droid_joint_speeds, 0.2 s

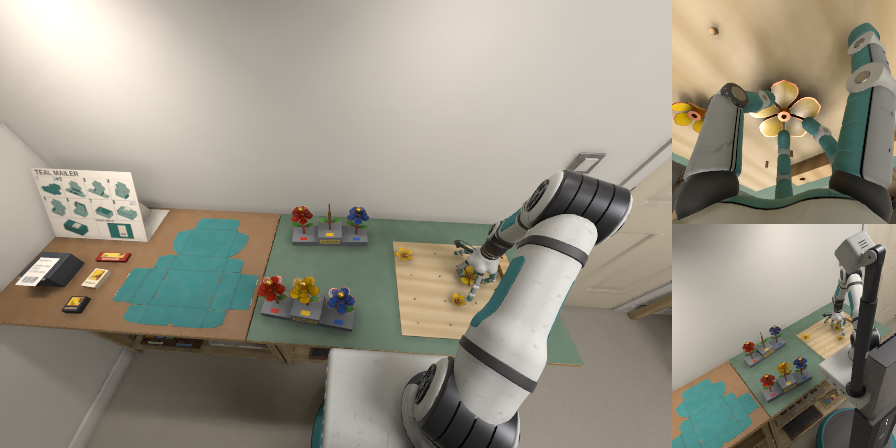R joints 32 51 97 0 32 58, 523 -293 34, 0 0 -100, -1 -100 0, 49, tips 0 -31 146, 97 -31 141, 19 27 147, -20 27 147, -97 -32 141. Torso joints 802. Base. Camera 21 189 894, 64 4 -76, 6 -100 0

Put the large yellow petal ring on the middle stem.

[-0.08, -0.34, 0.16, 0.00, 0.18, 0.08, 0.78, 0.000, 0.000, 0.000, -0.006, 0.001, 0.004, 0.000, 0.000, 0.000, 0.000, 0.000, 0.000, 0.009, 0.000, 0.004, 0.000, 0.000, 0.000, 0.00]
